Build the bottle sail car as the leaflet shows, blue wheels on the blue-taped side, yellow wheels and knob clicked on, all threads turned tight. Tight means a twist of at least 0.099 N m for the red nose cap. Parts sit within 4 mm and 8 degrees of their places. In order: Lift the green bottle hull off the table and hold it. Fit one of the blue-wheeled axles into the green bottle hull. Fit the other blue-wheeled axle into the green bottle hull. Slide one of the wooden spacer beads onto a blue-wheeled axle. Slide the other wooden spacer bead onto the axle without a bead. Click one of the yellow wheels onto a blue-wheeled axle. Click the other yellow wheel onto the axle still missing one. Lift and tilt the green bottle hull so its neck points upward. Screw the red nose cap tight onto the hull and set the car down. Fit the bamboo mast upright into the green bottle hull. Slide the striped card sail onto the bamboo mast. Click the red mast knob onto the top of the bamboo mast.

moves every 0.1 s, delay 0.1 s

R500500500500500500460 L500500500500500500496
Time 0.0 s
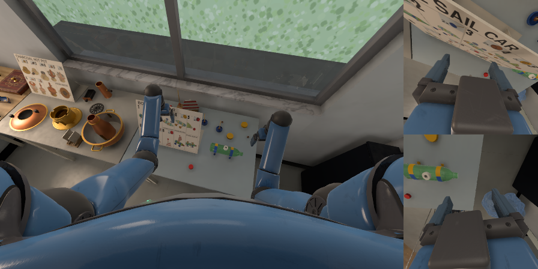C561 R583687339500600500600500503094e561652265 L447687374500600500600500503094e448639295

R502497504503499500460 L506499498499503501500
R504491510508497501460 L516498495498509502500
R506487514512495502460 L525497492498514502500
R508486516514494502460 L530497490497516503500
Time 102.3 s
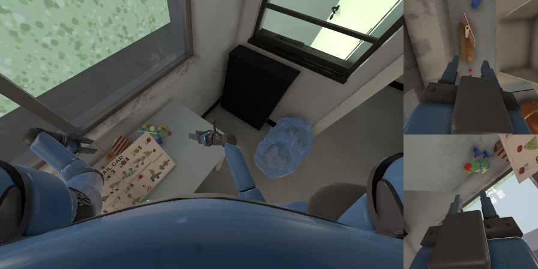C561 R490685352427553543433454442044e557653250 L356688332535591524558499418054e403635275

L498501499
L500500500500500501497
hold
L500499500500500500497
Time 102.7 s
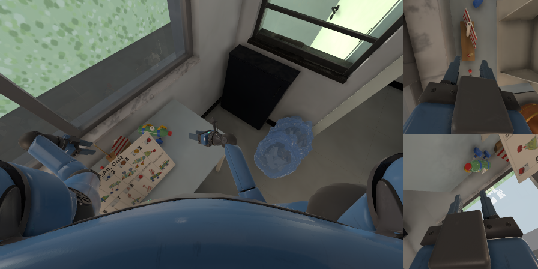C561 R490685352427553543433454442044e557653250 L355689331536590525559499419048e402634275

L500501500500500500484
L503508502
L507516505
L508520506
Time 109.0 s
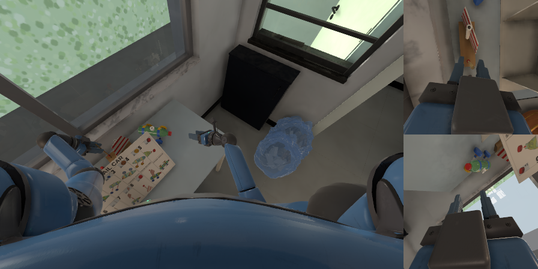C561 R490685352427553543433454442044e557653250 L359700335535591523559498419032e404635277

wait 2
L500499500
L500499500500500500468
hold
L500500500
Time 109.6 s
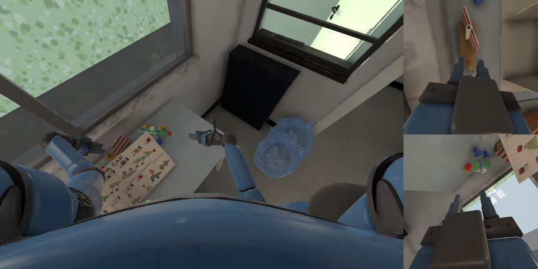C561 R490685352427553543433454442044e557653250 L360701335535591523559498419032e404635277

hold
hold
hold
hold
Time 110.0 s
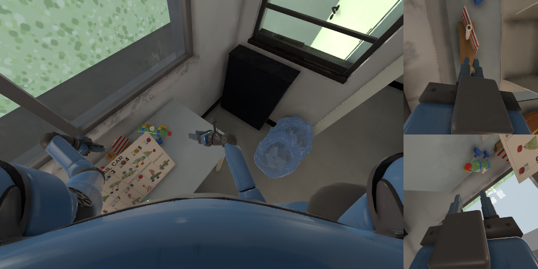C561 R490685352427553543433454442044e557653250 L360701335535591523559498419009e404635277

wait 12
L500500500500500500523
hold
hold
hold
hold
hold
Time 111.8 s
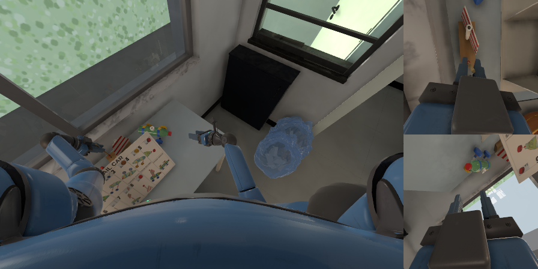C561 R490685352427553543433454442044e557653250 L360701335535591523559498419025e404635277

hold
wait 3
L498495499
L495487497
L493481495
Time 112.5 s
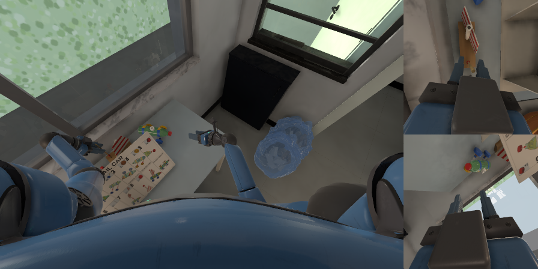C561 R490685352427553543433454442044e557653250 L360701335535591523559498419032e404635277

L493479494
L493481495
L494484496
L496489497
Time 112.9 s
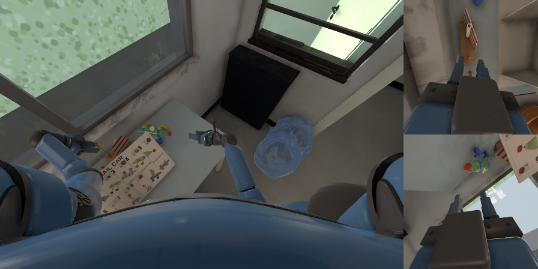C561 R490685352427553543433454442044e557653250 L356692333535591523559498419032e403635276

L498494499
hold
hold
hold
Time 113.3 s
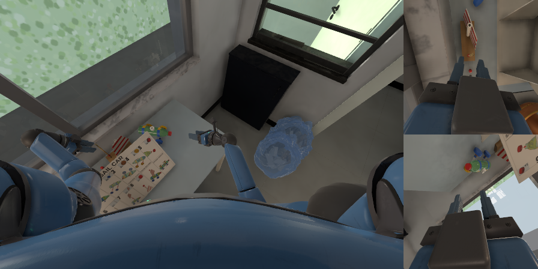C561 R490685352427553543433454442044e557653250 L355689332535591523559498419032e402634276

L504509502
L507517504
L508520505
L507519504500499501500
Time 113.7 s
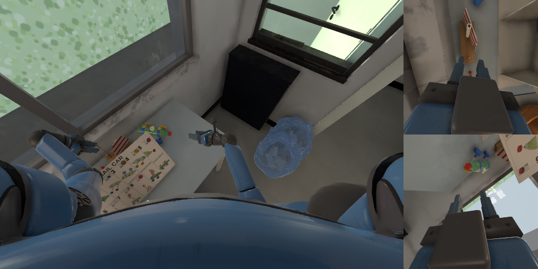C561 R490685352427553543433454442044e557653250 L357694333535591523559498419032e403635276

L507517504
L506514503
L503507502
L501502500
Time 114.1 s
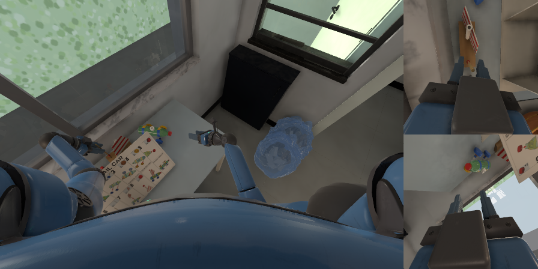C561 R490685352427553543433454442044e557653250 L360701335534591523560498420032e405636277

hold
hold
L500499500500500500468
hold
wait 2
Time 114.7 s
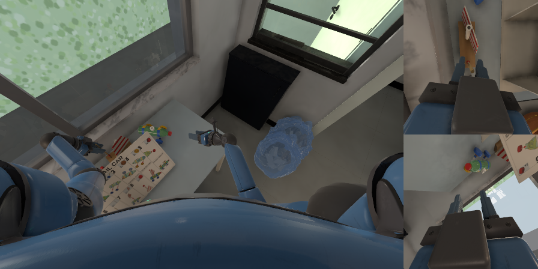C561 R490685352427553543433454442044e557653250 L360701335534591523560498420021e405636277

hold
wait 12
L500500500500500500523
hold
hold
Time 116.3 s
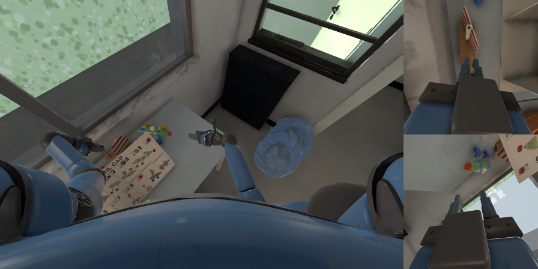C561 R490685352427553543433454442044e557653250 L360701335534591523560498420009e405636277

hold
hold
hold
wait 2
L498495499
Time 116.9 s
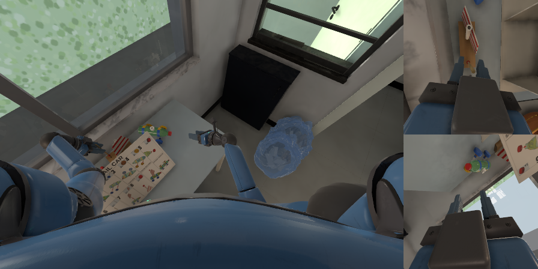C561 R490685352427553543433454442044e557653250 L360701335534591523560498420032e405636277

L495488497
L493482495
L492479494
L493480495
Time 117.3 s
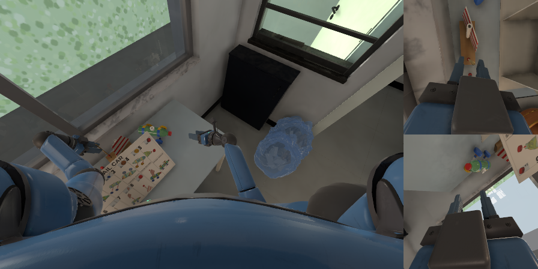C561 R490685352427553543433454442044e557653250 L358696333534591523560498420032e404635276

L494483496
L496489497
hold
hold
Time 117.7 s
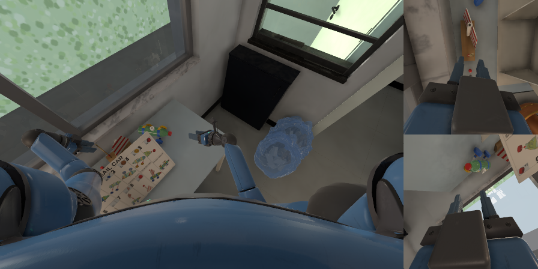C561 R490685352427553543433454442044e557653250 L355689332534591523560498420032e403635276

L500500500500501500500
hold
hold
L504508502
L507517504501500500500
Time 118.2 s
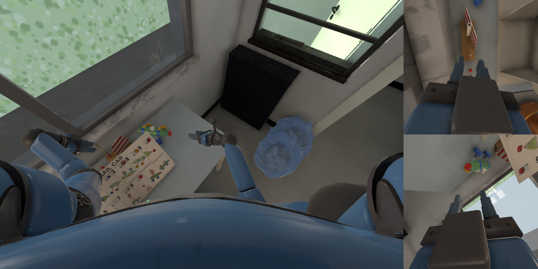C561 R490685352427553543433454442044e557653250 L355689332534591523559498419032e403635276

L509520505
L508519505
L506517504
L505513503
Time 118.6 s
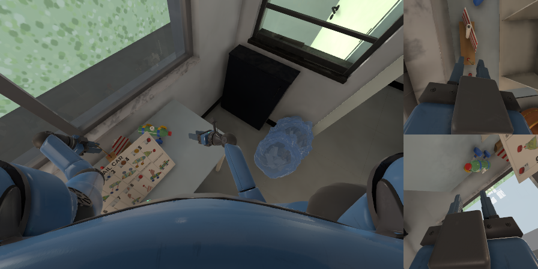C561 R490685352427553543433454442044e557653250 L358697334534591524559499419032e404636276

L503507502
hold
hold
L500499500500500500468
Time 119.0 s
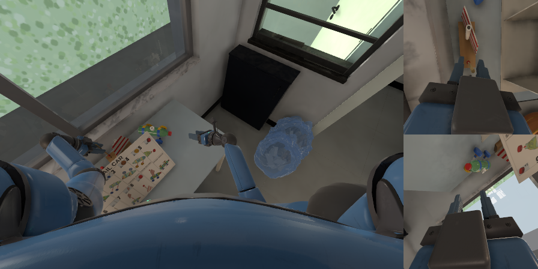C561 R490685352427553543433454442044e557653250 L360701335534591524559499419032e405636276

hold
hold
hold
hold
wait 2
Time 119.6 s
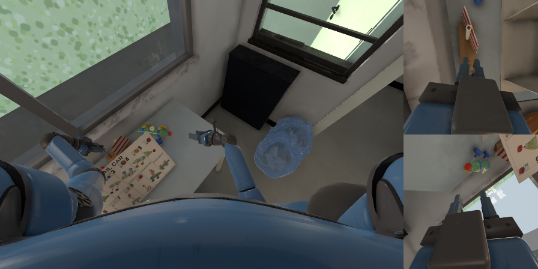C561 R490685352427553543433454442044e557653250 L360701335534591523559499419010e405636277

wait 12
L500500499500500500523
hold
hold
hold
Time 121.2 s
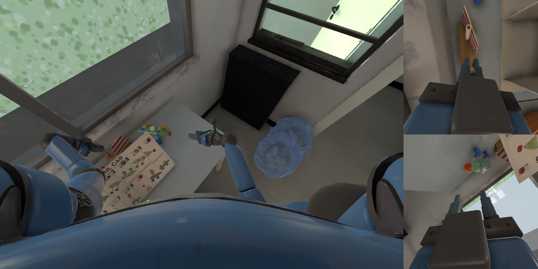C561 R490685352427553543433454442044e557653250 L360701335535591524559499419016e405636276

L500499500
hold
hold
hold
L498496499
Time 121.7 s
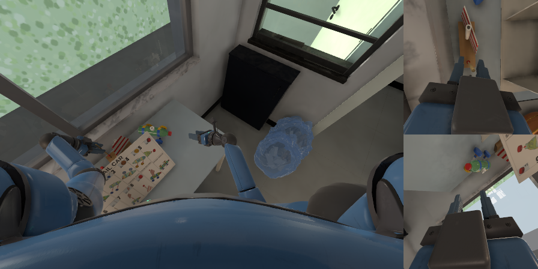C561 R490685352427553543433454442044e557653250 L360701335534591523559498419032e405636276

L496488497
L493481495
L493479494
L493480495
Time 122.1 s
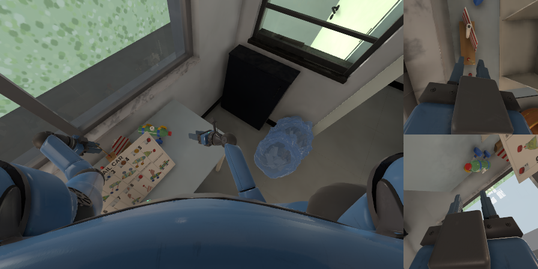C561 R490685352427553543433454442044e557653250 L358695333534591523559499419032e404636276

L494484496
L496489497
hold
hold
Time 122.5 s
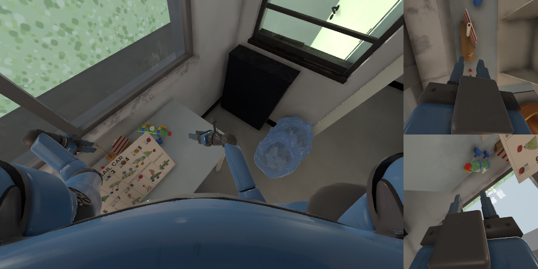C561 R490685352427553543433454442044e557653250 L355689332534591524559499419032e403635275

L500500500
hold
L503501502
L508503505500500501500
L511504507
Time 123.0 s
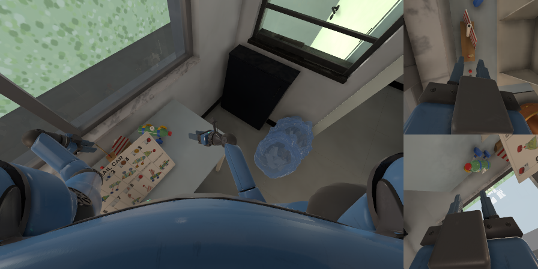C561 R490685352427553543433454442044e557653250 L356690332534591523559499419032e403635276

L511503508
L508502506
hold
hold
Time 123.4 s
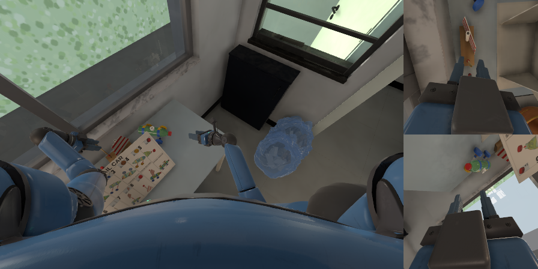C561 R489685352427553543433454442044e556653250 L360691335534591523559499419032e406637276

L500500500500499500468
hold
hold
hold
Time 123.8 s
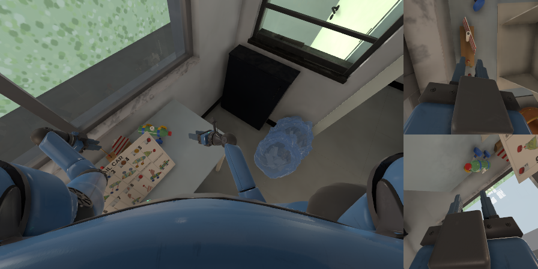C561 R490685352427553543433454442044e557653250 L360691335533591524560499420019e406637276

hold
hold
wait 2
L501490500
L501479501
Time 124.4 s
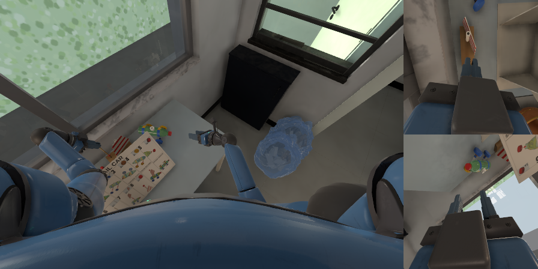C561 R490685352427553543433454442044e557653250 L360691335533591524560499420004e406637276

L502472503
L504469506
L506467513502498501500
L508465520504495503500
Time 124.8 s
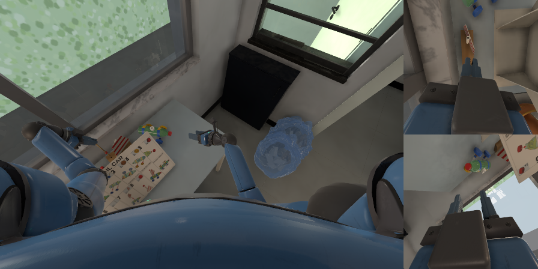C561 R490685352427553543433454442044e557653250 L361680337533591524560499420004e406636277

L512463525506494504500
L516463529506494503500
L522467531505494501500
L529473532504495499500
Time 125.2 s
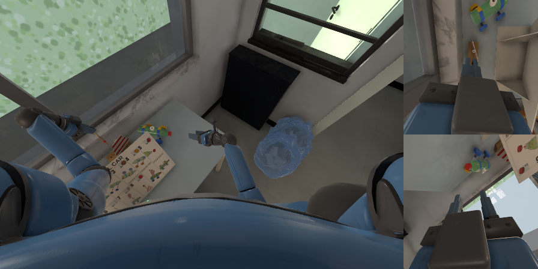C561 R490685352427553543433454442044e557653250 L366664347526591533566508425004e409637280

L536484531501496497500
L540492529499497496500
L542497527498498496500
L543499526497498496500
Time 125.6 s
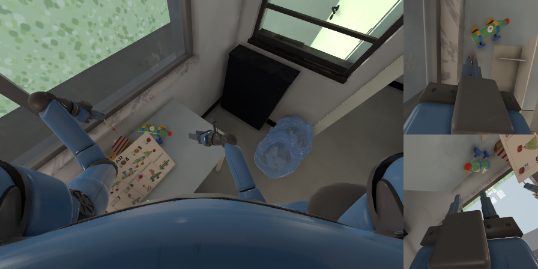C561 R490685352427553543433454442044e557653250 L381656361526589536571508430004e414636285

L544501525497498496500
L545503523498497497500
L545506518499496498500
L544508514500496499500
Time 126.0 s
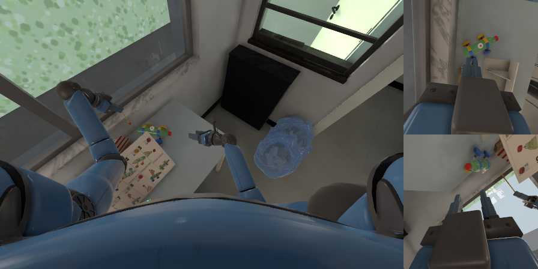C561 R490685352427553543433454442044e557653250 L400657372530589534574501433004e421637291

L539509509501496499500
L532509504501496499500
L524507502501497499500
L516505501
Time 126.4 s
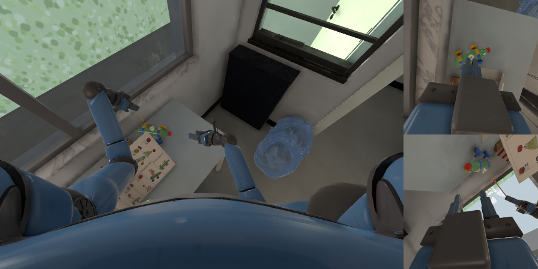C561 R489685352427553543433454442044e556653250 L417661377529589536578500438004e430640289

L508503500
hold
hold
hold
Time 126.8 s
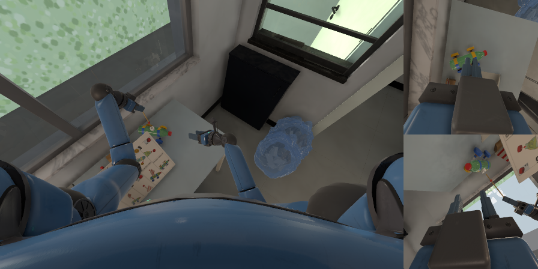C561 R490685352427553543433454442044e557653250 L422662377529589537579500439004e433642287

L500501500
L500503500
L500505499
L500505499
L500505500501499500500
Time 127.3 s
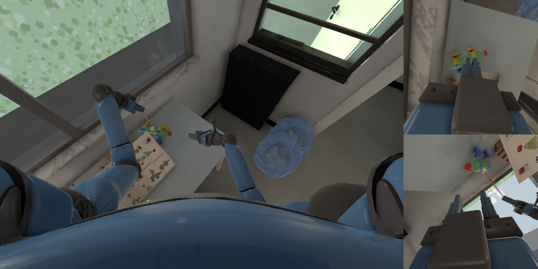C561 R490685352427553543433454442044e556653250 L422664377529589536579500438004e433642287

L500505500
L500505500
L500505500
L500505500
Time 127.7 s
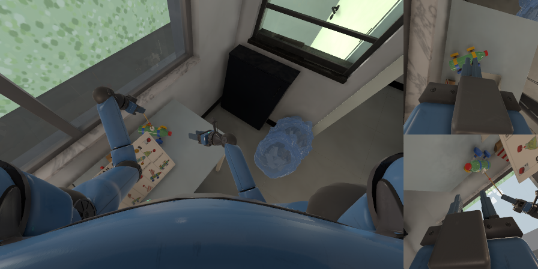C561 R490685352427553543433454442044e557653250 L422666377528588537579500439004e433642286

L500505500
L500505500
L500505499
L500505499
